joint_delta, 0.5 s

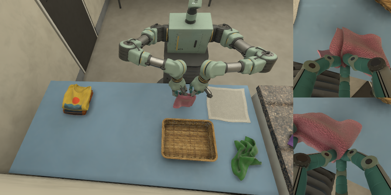R joints 114 26 -102 107 -97 92 -40, 453 -62 981, 2 10 -99, -1 -99 -10, 1, tips 0 -17 144, 7 -1 146, -3 0 145. L joints 106 25 -91 106 -104 99 20, 451 37 984, 1 -16 -99, 86 -50 9, 5, tips 0 10 145, 4 -7 145, -14 -2 146. Torso joints 281. Base. Camera 974 -146 1835, -49 -11 -87, -10 99 -7

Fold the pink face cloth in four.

R490471481408461475450536t500527483i462484465m533482465 L502485468415458475428533t500471479i469523466m540516465
